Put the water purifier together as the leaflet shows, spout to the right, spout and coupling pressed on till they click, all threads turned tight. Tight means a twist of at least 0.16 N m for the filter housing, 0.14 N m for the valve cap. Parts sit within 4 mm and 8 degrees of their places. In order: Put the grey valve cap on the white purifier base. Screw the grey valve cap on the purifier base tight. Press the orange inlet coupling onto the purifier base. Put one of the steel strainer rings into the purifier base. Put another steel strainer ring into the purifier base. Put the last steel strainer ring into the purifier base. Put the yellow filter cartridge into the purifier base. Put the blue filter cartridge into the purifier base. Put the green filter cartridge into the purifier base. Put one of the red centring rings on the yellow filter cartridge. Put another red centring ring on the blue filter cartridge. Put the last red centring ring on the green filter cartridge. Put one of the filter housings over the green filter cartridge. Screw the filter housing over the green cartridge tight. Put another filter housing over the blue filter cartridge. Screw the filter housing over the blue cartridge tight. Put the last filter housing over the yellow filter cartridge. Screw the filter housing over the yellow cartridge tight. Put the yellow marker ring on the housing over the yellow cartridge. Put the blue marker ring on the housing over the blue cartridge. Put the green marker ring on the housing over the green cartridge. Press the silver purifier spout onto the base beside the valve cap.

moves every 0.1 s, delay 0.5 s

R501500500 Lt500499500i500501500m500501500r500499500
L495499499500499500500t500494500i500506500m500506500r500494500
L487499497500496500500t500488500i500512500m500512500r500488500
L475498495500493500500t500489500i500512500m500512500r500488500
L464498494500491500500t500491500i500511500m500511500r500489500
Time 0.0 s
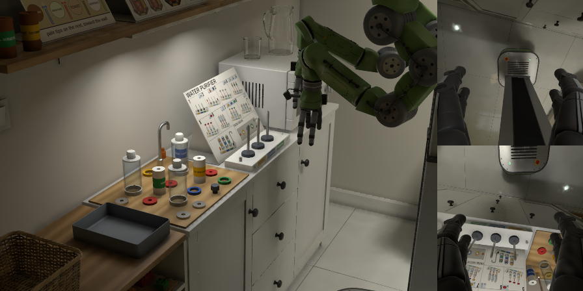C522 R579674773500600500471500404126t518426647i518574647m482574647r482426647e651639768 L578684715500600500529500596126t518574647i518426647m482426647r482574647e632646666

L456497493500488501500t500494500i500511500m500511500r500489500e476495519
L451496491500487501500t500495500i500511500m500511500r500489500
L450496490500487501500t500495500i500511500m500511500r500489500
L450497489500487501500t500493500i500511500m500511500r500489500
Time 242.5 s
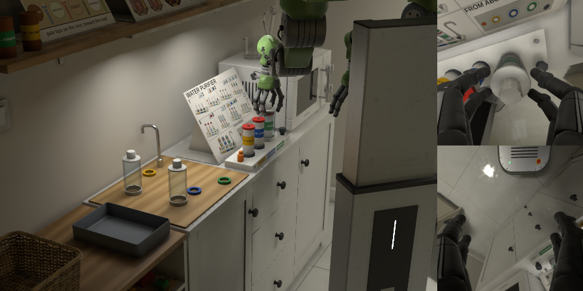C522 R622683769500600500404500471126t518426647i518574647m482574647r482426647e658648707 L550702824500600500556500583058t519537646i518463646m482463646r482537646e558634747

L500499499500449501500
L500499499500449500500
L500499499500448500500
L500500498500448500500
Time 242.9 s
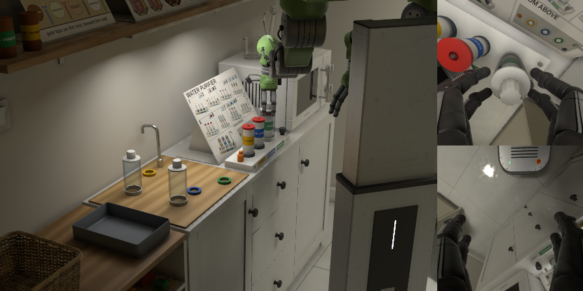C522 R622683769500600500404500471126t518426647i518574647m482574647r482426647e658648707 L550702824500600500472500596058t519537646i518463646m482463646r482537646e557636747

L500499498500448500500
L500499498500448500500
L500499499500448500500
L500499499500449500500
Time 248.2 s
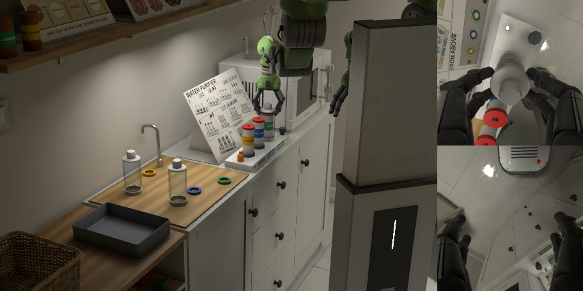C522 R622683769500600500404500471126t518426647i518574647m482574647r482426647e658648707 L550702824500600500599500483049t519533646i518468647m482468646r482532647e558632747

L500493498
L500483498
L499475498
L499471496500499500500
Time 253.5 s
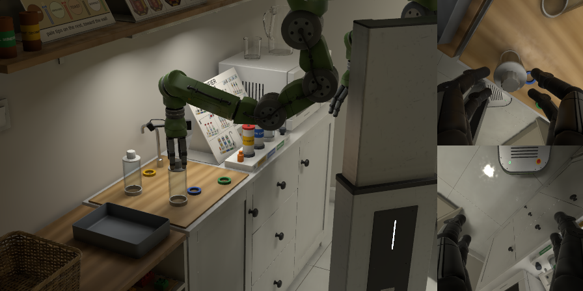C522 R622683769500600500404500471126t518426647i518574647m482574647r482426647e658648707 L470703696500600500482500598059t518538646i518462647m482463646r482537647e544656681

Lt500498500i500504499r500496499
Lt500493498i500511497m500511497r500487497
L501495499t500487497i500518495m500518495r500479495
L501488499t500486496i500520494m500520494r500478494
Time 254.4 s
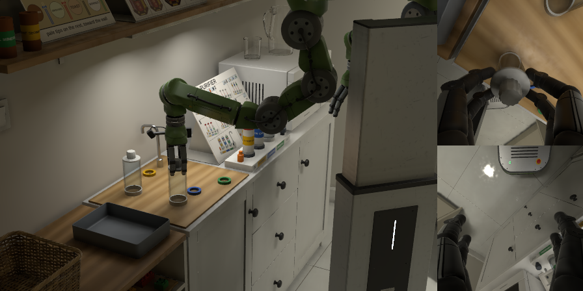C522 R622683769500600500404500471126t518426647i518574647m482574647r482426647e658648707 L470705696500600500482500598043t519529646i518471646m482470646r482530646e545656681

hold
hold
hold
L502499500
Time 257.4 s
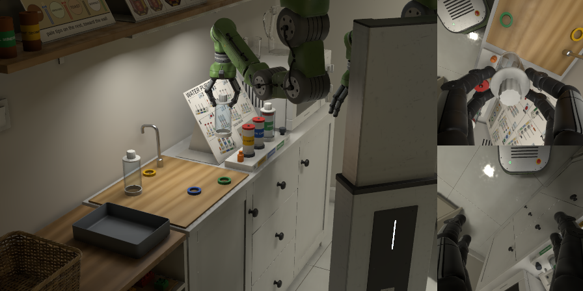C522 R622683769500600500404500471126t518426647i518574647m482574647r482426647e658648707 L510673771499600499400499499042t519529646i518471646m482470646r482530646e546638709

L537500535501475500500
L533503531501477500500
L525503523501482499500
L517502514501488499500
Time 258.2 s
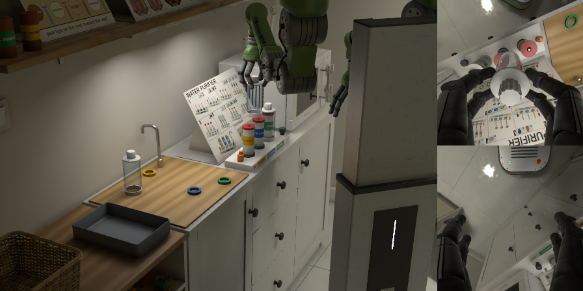C522 R622683770500600500404500471126t518426647i518574647m482574647r482426647e658648707 L538668802500600498426499433042t519529646i518471646m482470646r482530646e553632732

hold
hold
L499499499
hold
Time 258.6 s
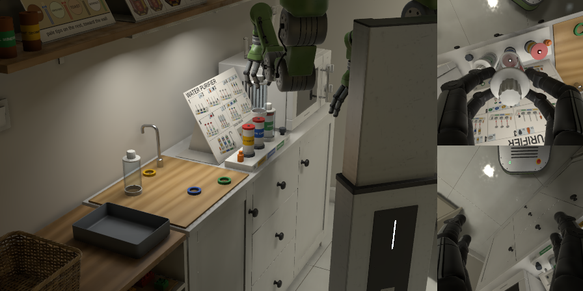C522 R622683769500600500404500471126t518426647i518574647m482574647r482426647e658648707 L540668804500600500430500429042t519529646i518471646m482470646r482530646e554633733

hold
hold
L500505498
L501511499500500501500e501506499
L501513499e502505498
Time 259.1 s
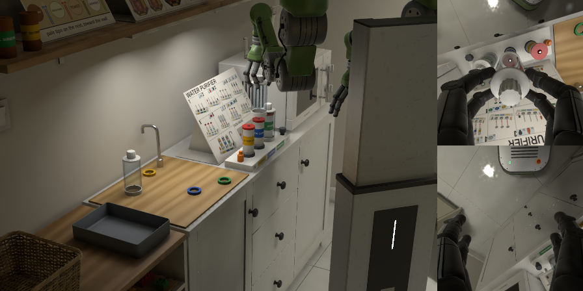C522 R622683769500600500404500471126t518426647i518574647m482574647r482426647e658648707 L540668804500600500430500429042t519529646i518471646m482470646r482530646e554633733

L501513499e501505497
L501519498e501509496
Re499499501 L501526498e501516497
L500534499
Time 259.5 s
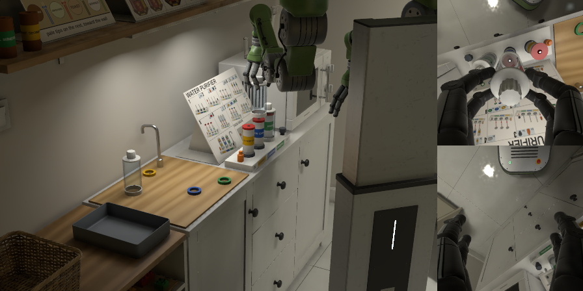C522 R622683769500600500404500471126t518426647i518574647m482574647r482426647e658648707 L540671804499600500429499429042t519529646i518471646m482470646r482530646e554635733

L500539499
L500537499
L500531499
L500520499i501519495m501520494r501480494
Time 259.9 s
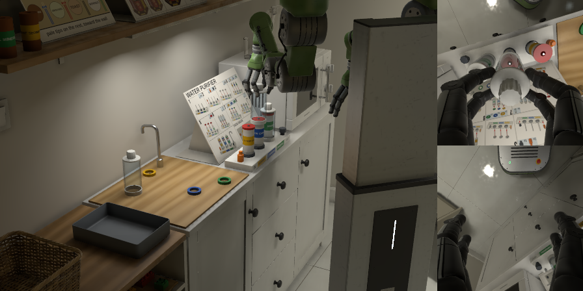C522 R622683769500600500404500471126t518426647i518574647m482574647r482426647e658648707 L540680804499600500430499429042t519529646i518471646m482470646r482530646e554639731

L500512498
L500508498
L500506499500502499500i501519495m501520495r501480495
L499502499500511499500i501519495m501520495r501480495
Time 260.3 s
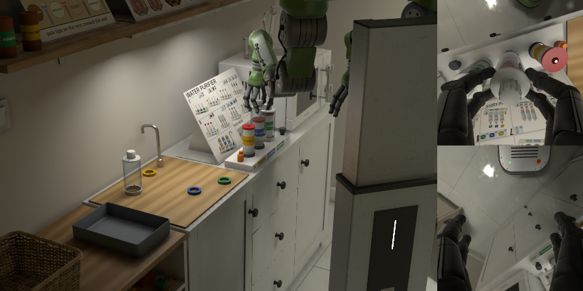C522 R622683769500600500404500471126t518426647i518574647m482574647r482426647e658648707 L540695804499600499429499429042t519529646i518471646m482470646r482530646e555647730

L499501499500523499500i501519495m501520495r501480495
L500501499500536500500i501519495m501520495r501480495
L500501499500545500500i501519495m501520495r501480495
L500501499500549500500i501519495m501520495r501480495
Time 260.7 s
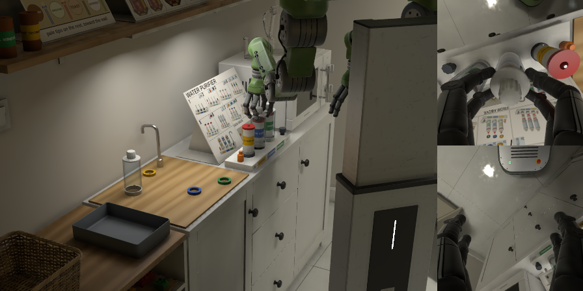C522 R622683769500600500404500471126t518426647i518574647m482574647r482426647e658648707 L540700804499600500429499430042t519529646i518471646m482470646r482530646e554649729

L500501499500551500500i501519495m501520495r501480495
L500501499500551500500i501519495m501520495r501480495
L500501499500550500500i501519495m501520495r501480495
L500501499500550500500i501519495m501520494r501480494
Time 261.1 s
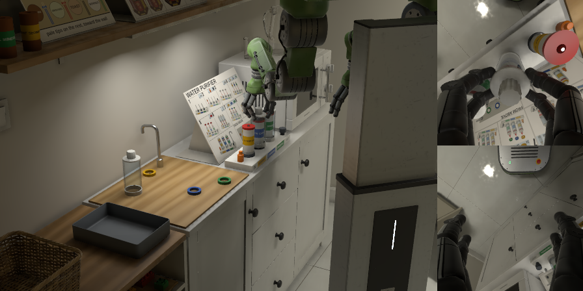C522 R622683769500600500404500471126t518426647i518574647m482574647r482426647e658648707 L540700804500600500404500471042t519529646i518471646m482470646r482530646e554648729

L500501499500551500500i501519495m501520494r501480494
L500501499500550500500i501519495m501520495r501480495
L500501498500550500500i501519495m501520495r501480495
L500501498500550500500i502519495m501520495r502480495
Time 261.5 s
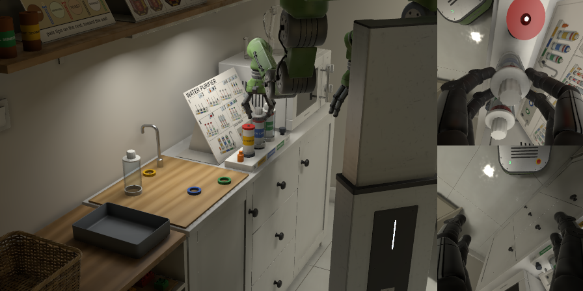C522 R622683769500600500404500471126t518426647i518574647m482574647r482426647e658648707 L540700804500600500410500544042t519529646i518471646m482470646r482530646e554646729

L500501498500550500500i502519495m502520494r502480494
L500501498500550500500i502519495m502520494r502480494
L501501498500550500500i502519495m502520494r502480494
L500501498500551500500i502519496m502520495r502480495
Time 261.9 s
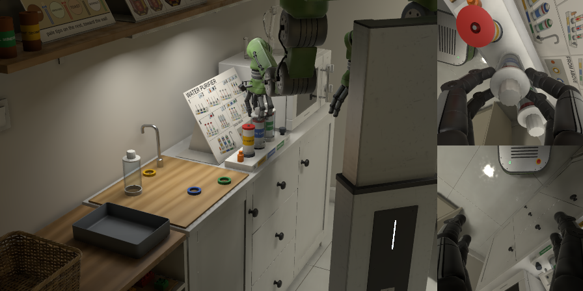C522 R622683769500600500404500471126t518426647i518574647m482574647r482426647e658648707 L540700804500600500464500593042t519529646i518471646m482470646r482530646e554644729

L500501498500550500500i502519495m502520495r502480495
L500501498500550500500i502519496m502519495r502480495
L500501498500548500500i502519495m502519495r502480495
L500501498500540500500i502519495m502519495r502480495
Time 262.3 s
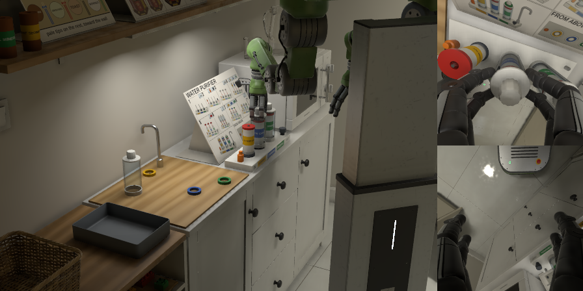C522 R622683769500600500404500471126t518426647i518574647m482574647r482426647e658648707 L540700804500600500536500593042t519529646i518471646m482470646r482530646e554642728

L500501498500530500500i502519495m502519495r502480495
L500501498500517500500i502519495m502519495r502480495
L500501498500506500500i502519495m502519495r502480495
Li502519495m502519495r502480495
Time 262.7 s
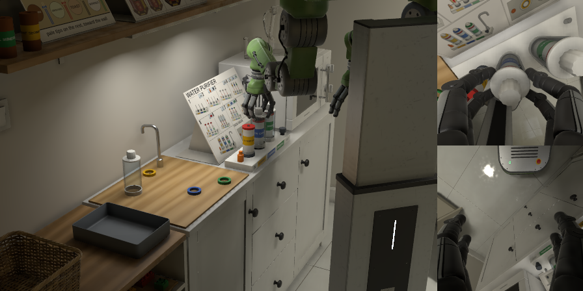C522 R622683769500600500404500471126t518426647i518574647m482574647r482426647e658648707 L540700804500600500593500537042t519529646i518471646m482470646r482530646e554639728

Li502519495m502519495r502480495
Lt499490498i501514497m501515497r501485497
Lt500497499i500505499m500505499r500495499
Lt500501500i500499500m500499500r500501500
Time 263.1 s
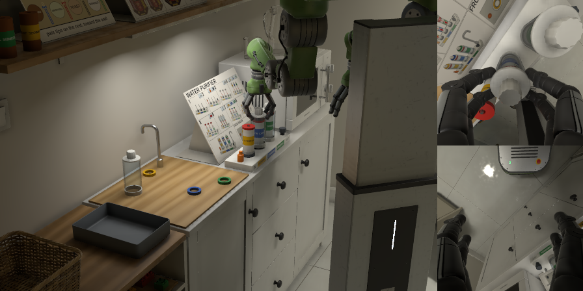C522 R622683769500600500404500471126t518426647i518574647m482574647r482426647e658648707 L540700804500600500599500516043t519529646i518471646m482470646r482531646e554638728

Lt500501500i500499500m500499500r500501500
Lt500501500i500498500m500498500r500501500
Lt500502500i500498500m500498500r500502500
Lt500505500i500494500m500495500r500505500
Lt500506500i500494500
Lr500503500
Lt500501500i500498500
L500499499500498500500
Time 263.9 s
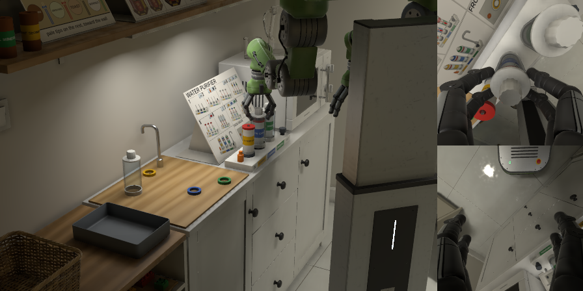C522 R622683769500600500404500471126t518426647i518574647m482574647r482426647e658648707 L540701804500600500599500516048t519532646i518468647m482468646r482533646e554639728

L500499499500488500500
L500499499500475500500
L501499499500461500500
L501499499500451500500
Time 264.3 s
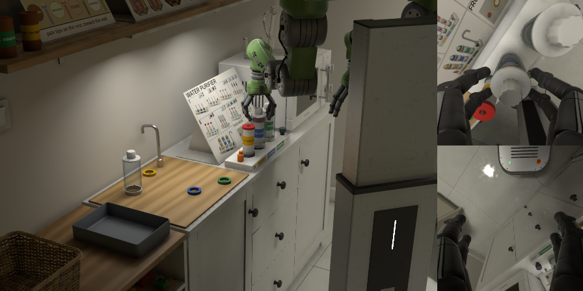C522 R622683769500600500404500471126t518426647i518574647m482574647r482426647e658648707 L540701804500600500599500517059t519537646i518463647m482464646r482537646e554639728

L500499499500447500500
L500500499500447500500
L500500499500447500500
L500499499500446500500
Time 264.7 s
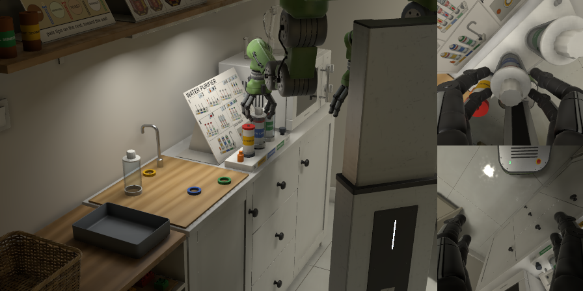C522 R622683769500600500404500471126t518426647i518574647m482574647r482426647e658648707 L540701804500600500582500558058t519537646i518463647m482464646r482537646e554640728

L500499499500446500500
L500499499500446500500
L500499499500447500500
L501499499500446500500
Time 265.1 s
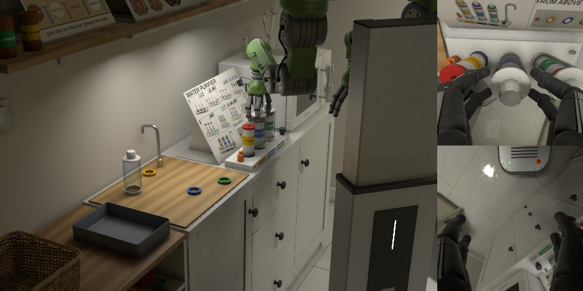C522 R622683769500600500404500471126t518426647i518574647m482574647r482426647e658648707 L540701804500600500516500599058t519537646i518463647m482464646r482537646e554643728

L501500499500446500500
L500500499500447500500
L500499499500447500500
L500499499500446500500
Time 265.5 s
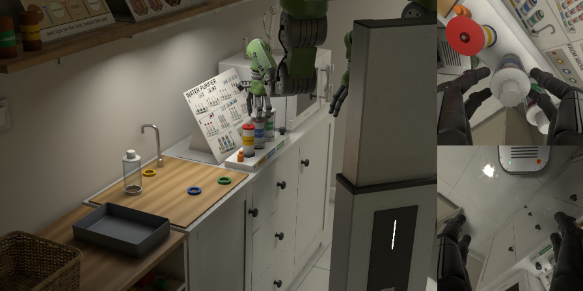C522 R622683769500600500404500471126t518426647i518574647m482574647r482426647e658648707 L540701804500600500448500585058t519537646i518463647m482464646r482537646e554646728

L500499499500446500500e500499501
L500499499500446500500
L501500498500446499500
L501500499500447499500
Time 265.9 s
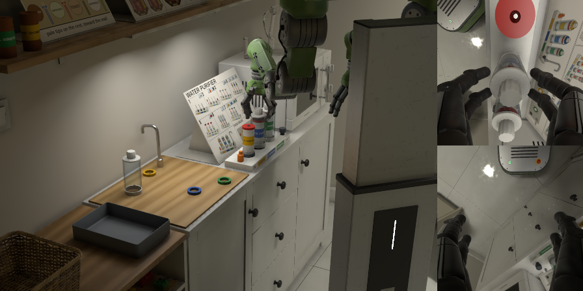C522 R622683769500600500404500471126t518426647i518574647m482574647r482426647e658648707 L540701804500600500401500512058t519537646i518463647m482464646r482537646e554648729

L500499499500446500500
L499499499500448500500t500498500i500503500m500502500r500497500
L500499499500457500500t500495500i500505500m500505500r500495500
L500499499500467500500
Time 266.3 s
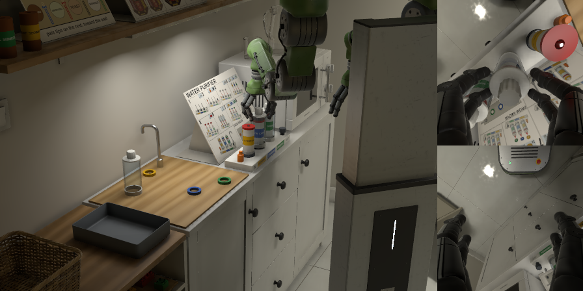C522 R622683769500600500404500471126t518426647i518574647m482574647r482426647e658648707 L540701804500600500422500437058t519537646i518463647m482464646r482537646e554649729

L501499499500482500500t500496500i500505500m500504500r500495500
L500499499500494500500t500496500i500505500m500504500r500495500
Lt500496500i500505500m500500501r500495500
L500500498500502500500t500498500m500503500
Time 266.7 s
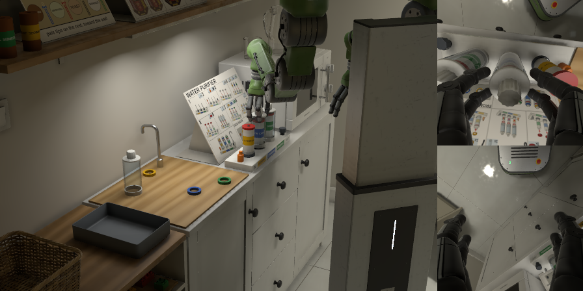C522 R622683769500600500404500471126t518426647i518574647m482574647r482426647e658648707 L540701804500600500476500403054t519535646i518465647m482465646r482535646e554650729

L500500498500512500500t500493498i500511497m500512497r500489497
L500500499500524500500t500488497i500520495m500520495r500482495
L500500499500538500500t500487496i500522493m500521494r500480494
L500499499501547500500i500521494
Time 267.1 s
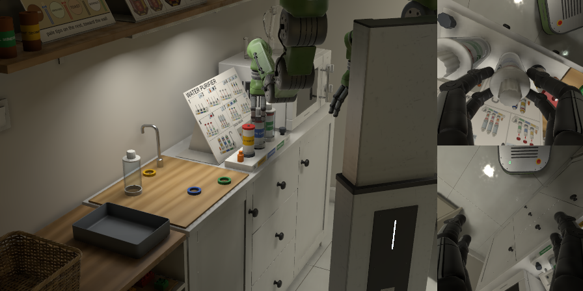C522 R622683769500600500404500471126t518426647i518574647m482574647r482426647e658648707 L540701804500600500492500400047t519531647i518468647m482467647r482531647e554651730

L500499498501551500500
L500499498500552500500t499488497
L500499499500552500500
L500499498500552500500
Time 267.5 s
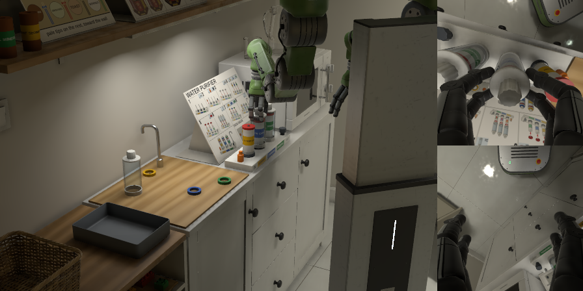C522 R622683769500600500404500471126t518426647i518574647m482574647r482426647e658648707 L540701804500600500459500409044t519530646i518470646m482470646r482529646e554650729

L500499498500551500500
L500499498500551500500
L500499498500552500500
L500499498500552500500
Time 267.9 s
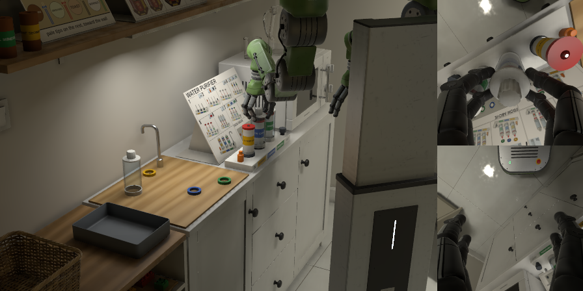C522 R622683769500600500404500471126t518426647i518574647m482574647r482426647e658648707 L540701804500600500407500463044t519529646i518470646m482470646r482529646e554649729

L500499498500552500500
L500499498500552500500
L500499498500552500500
L500499498501552500500
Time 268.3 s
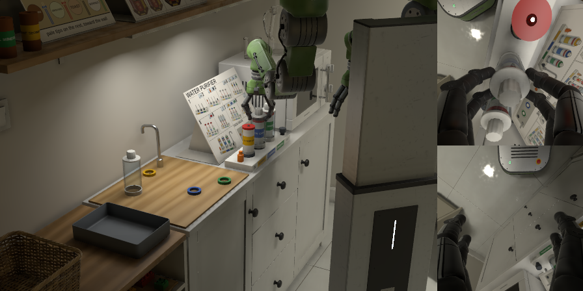C522 R622683769500600500404500471126t518426647i518574647m482574647r482426647e658648707 L540701804500600500411500546044t519530646i518470646m482470646r482529646e554647729

L500499498500551500500
L500499498500551500500
L500499498500552500500
L500499498500552500500
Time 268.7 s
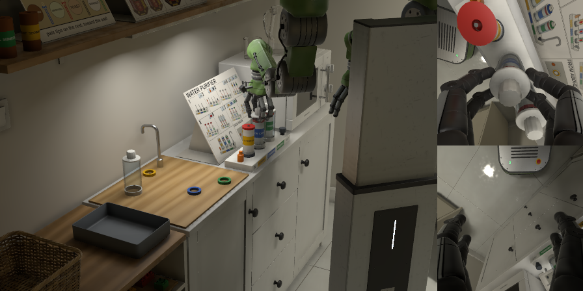C522 R622683769500600500404500471126t518426647i518574647m482574647r482426647e658648707 L540701804500600500469500595044t519530646i518470646m482470646r482529646e554645729

L500499498500552500500
L500499498500552500500
L499499498500552500500
L500499498500552500500
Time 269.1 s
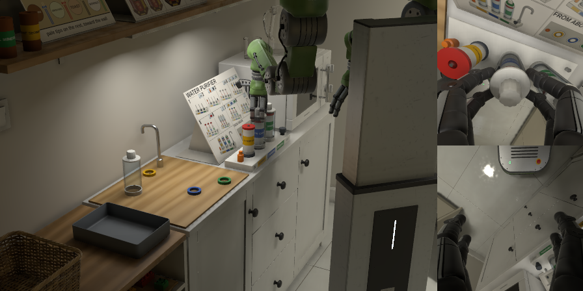C522 R622683769500600500404500471126t518426647i518574647m482574647r482426647e658648707 L540701804500600500544500590044t519530646i518470646m482470646r482529646e554643728

L500499499500551500500
L500499499500550500500
L500499498500542500500
L500499498500532500500
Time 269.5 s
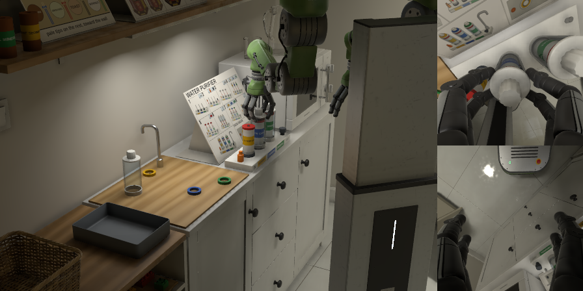C522 R622683769500600500404500471126t518426647i518574647m482574647r482426647e658648707 L540701804500600500591500542044t519530646i518470646m482470646r482529646e554640728

L500499499500518500500
hold
hold
Lt500490498i500515497m500514497r500485497
